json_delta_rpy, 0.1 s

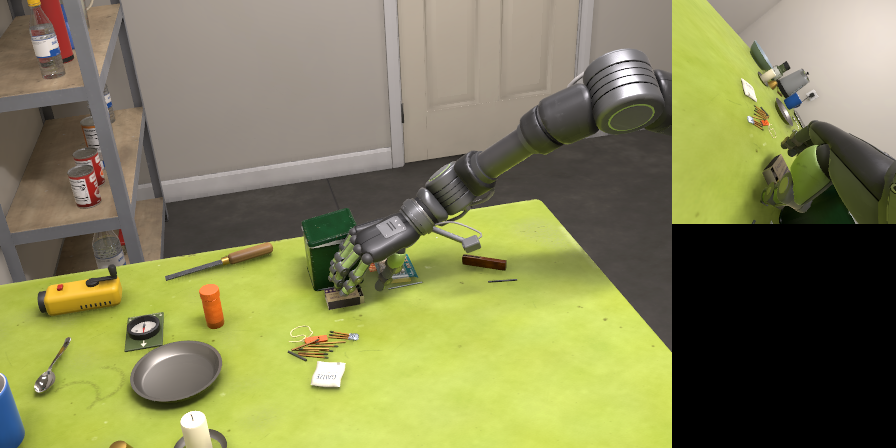R 442 -612 36, 20 -37 -91, 87 -36 34, 60, tips 16 11 114, 25 87 113, 6 88 115, -11 90 112, -28 83 97. Camera 1298 19 764, -68 -54 -50, -58 81 -9

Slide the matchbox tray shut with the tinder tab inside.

{"arm": {"position": {"x": 1.1, "y": -1.1, "z": 0.9}, "rotation": {"roll": 0.6, "pitch": 1.7, "yaw": -0.6}, "grip": 0.80, "little": {"little_x": -1.0, "little_y": 1.9, "little_z": -0.2}}}
